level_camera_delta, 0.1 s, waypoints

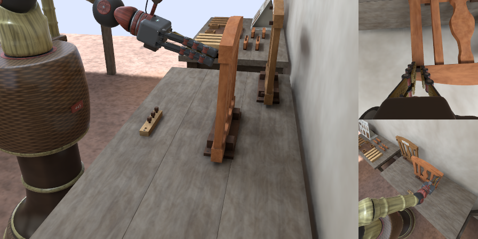R 70 233 779, 91 35 -23, 25 -1 97, 12. Base. Camera 553, -1 47 88, 100 2 0

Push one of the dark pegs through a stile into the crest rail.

R496501501499500499488 B500499500
